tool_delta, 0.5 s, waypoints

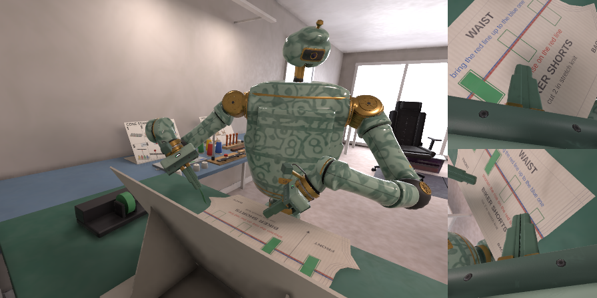R -70 281 626, 60 75 -28, -79 49 -38, 0. L 146 337 574, -68 71 19, 26 0 97, 0. Base. Camera 404, 1 25 97, 100 -5 0

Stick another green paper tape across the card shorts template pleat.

R534425604518475462500 L500500500500500500501 B500500500
